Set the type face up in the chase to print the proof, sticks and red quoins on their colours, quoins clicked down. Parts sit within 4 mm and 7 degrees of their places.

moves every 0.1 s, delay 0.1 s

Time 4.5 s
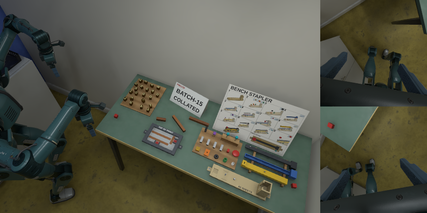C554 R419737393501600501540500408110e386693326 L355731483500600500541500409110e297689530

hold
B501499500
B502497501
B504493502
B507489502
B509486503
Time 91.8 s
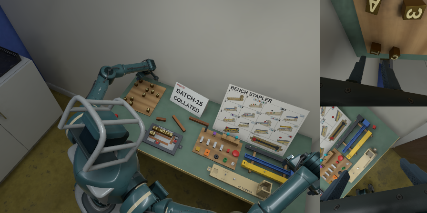C554 R631708320526595515548501412110e562692276 L468790522461585535433500426034e432719460

hold
L501503499
L502506499
L502509499
L501510500
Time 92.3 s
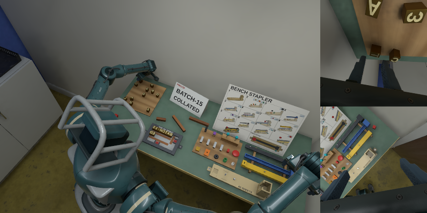C554 R631708320526595515548501412110e562692276 L469792522461585535433500426034e433720460

L500509500
L500507500
L500504500
L501502500500500500466
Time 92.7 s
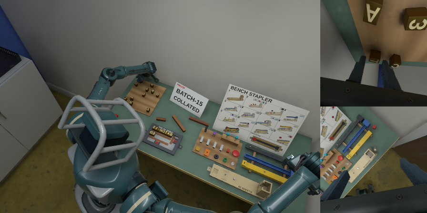C554 R631708320526595515548501412110e562692276 L469795522461585535433500426034e434722459

hold
hold
L499500500
L499499500
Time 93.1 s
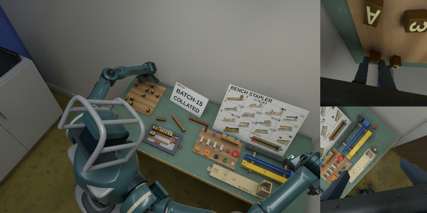C554 R631708320526595515548501412110e562692276 L469796522461585535433500426021e434722459

L499493500
L500486499500501500500
L503478492500506500500
L505474482500513500500
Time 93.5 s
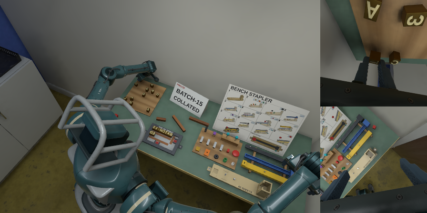C554 R631708320526595515548501412110e562692276 L469791521463585536431500428021e431719460

L508480469501522500500e465476503
L511491459500530500500
L515498448500538500500
L517500439500544500500
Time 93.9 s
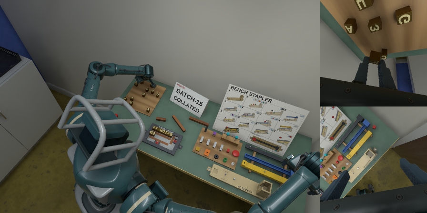C554 R631708320526595515548501412110e562692276 L474785505480585549408501462021e416711461

L519500433500548500500
L520500432500550501500
L520501432500550501500
L520501431500551500500
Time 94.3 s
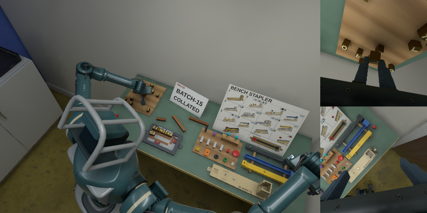C554 R631708320526595515548501412110e562692276 L482785477516585550405500531021e402712459

L520500432499550500500
L520500432500551500500
L520501432500551500500
L520501432500551500500
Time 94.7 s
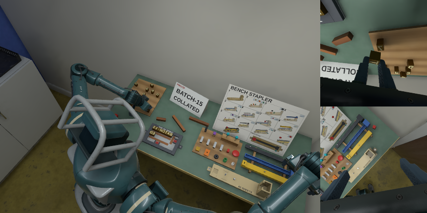C554 R631708320526595515548501412110e562692276 L490785449545585527448500586021e397713458

L520502432500551501500
L520503432500550500500
L518506439500546500500e536488505
L515509447500540500500
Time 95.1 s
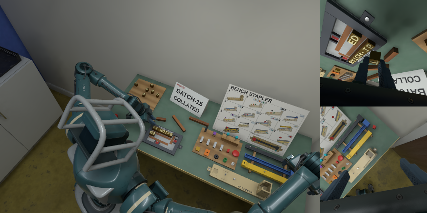C554 R631708320526595515548500412110e562692276 L497786422552585492516499599021e407710460

L512509463500528500500
L507507479499516500500
L503504491499507500500
hold
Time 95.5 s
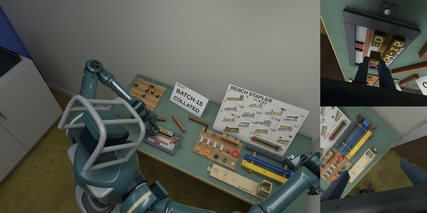C554 R631708320526595515548501412110e562692276 L501789411548585477543500590021e417708460

hold
hold
L499502501
L499504501500501500500
L499508501
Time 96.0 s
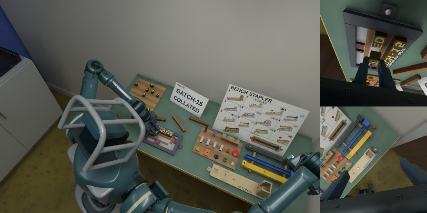C554 R631708320526595515548501412110e562692276 L500790411547585477544500590021e417709460

L499511500
L498513500
L498512501
L498509501
